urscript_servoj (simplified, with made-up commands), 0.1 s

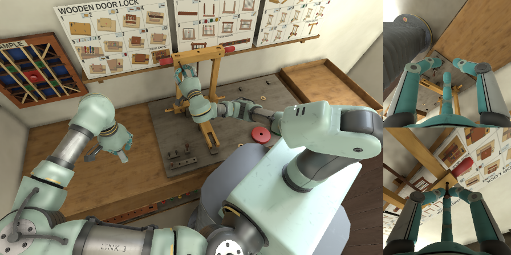R joints 51 18 -56 122 13 -136 87, 593 -172 1226, 90 -43 0, 13 28 95, 9, tips 0 -12 146, 11 6 146, -11 6 146. L joints 106 46 -92 107 142 -117 -34, 470 229 1165, 1 0 -100, 71 71 1, 28, tips 0 22 146, 19 -11 146, -19 -11 146. Torso joints 471. Base. Camera 85 274 1780, 40 -40 -83, -69 -72 2
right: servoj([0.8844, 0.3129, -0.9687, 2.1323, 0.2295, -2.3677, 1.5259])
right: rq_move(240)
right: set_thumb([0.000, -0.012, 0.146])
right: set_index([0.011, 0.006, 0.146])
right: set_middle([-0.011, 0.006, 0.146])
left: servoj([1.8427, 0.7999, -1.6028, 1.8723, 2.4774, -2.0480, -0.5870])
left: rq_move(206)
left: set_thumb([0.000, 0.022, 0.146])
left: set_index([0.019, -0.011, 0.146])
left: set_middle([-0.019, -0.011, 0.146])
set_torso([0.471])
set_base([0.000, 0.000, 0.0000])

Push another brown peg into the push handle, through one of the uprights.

right: servoj([0.8935, 0.3239, -0.9706, 2.1159, 0.2307, -2.3443, 1.5278])
right: rq_move(255)
right: set_thumb([0.000, -0.002, 0.141])
right: set_index([-0.003, -0.002, 0.138])
right: set_middle([0.002, -0.002, 0.138])
left: set_index([0.018, -0.010, 0.146])
set_base([0.000, 0.000, -0.0002])
